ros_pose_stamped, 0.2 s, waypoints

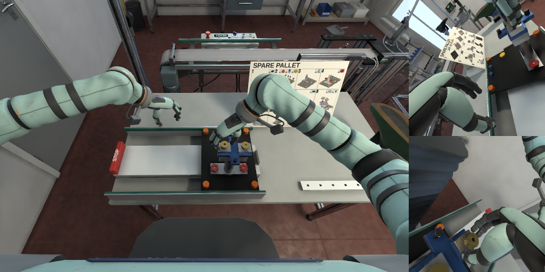R 366 -62 252, 0 0 -100, -25 97 -1, 33, tips 12 17 105, 20 62 105, 5 62 105. L 462 121 250, 0 0 -100, -50 87 0, 46, tips 13 -10 105, 20 -68 106, 5 -69 105. Base. Head 0 54. Camera 76 0 719, 57 0 -82, 0 -100 0
right_pose: {position: {x: 0.3664, y: -0.0621, z: 0.2523}, orientation: {x: -0.125, y: 0.992, z: -0.003, w: 0.002}}
right_gripper: {position: 0.0327}
right_thumb: {thumb_x: 0.0120, thumb_y: 0.0166, thumb_z: 0.1045}
right_index: {index_x: 0.0200, index_y: 0.0621, index_z: 0.1049}
right_middle: {middle_x: 0.0054, middle_y: 0.0618, middle_z: 0.1048}
left_pose: {position: {x: 0.4618, y: 0.1207, z: 0.2497}, orientation: {x: 0.258, y: -0.966, z: 0.000, w: 0.000}}
left_gripper: {position: 0.0462}
left_thumb: {thumb_x: 0.0131, thumb_y: -0.0098, thumb_z: 0.1048}
left_index: {index_x: 0.0200, index_y: -0.0684, index_z: 0.1058}
left_middle: {middle_x: 0.0051, middle_y: -0.0688, middle_z: 0.1052}
base: {forward: 0.0000, left: 0.0000, turn_left: 0.000}
head: {pan: 0.001, tilt: 0.948}

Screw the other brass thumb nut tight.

right_pose: {position: {x: 0.3660, y: -0.0613, z: 0.2527}, orientation: {x: -0.355, y: 0.935, z: -0.002, w: 0.002}}
right_gripper: {position: 0.0317}
right_thumb: {thumb_x: 0.0126, thumb_y: 0.0186, thumb_z: 0.1046}
right_index: {index_x: 0.0199, index_y: 0.0611, index_z: 0.1049}
right_middle: {middle_x: 0.0054, middle_y: 0.0608, middle_z: 0.1048}
left_pose: {position: {x: 0.4618, y: 0.1207, z: 0.2495}, orientation: {x: 0.258, y: -0.966, z: 0.000, w: 0.001}}
left_gripper: {position: 0.0463}
left_thumb: {thumb_x: 0.0130, thumb_y: -0.0099, thumb_z: 0.1048}
left_index: {index_x: 0.0200, index_y: -0.0685, index_z: 0.1058}
left_middle: {middle_x: 0.0051, middle_y: -0.0689, middle_z: 0.1052}
base: {forward: 0.0001, left: -0.0001, turn_left: 0.000}
